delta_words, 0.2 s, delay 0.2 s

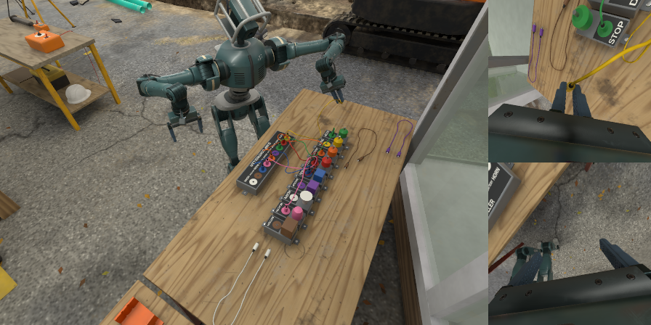R -278 753 862, 0 100 0, -90 0 -44, 110. L 455 801 1141, 51 84 -19, -76 54 36, 13. Base. Camera 988, -3 74 67, 100 4 0

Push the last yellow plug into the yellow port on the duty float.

R right 0 L left 97 down 3 near 42 tipnear 17 ccw 19 tipleft 9 close 13 B500500500
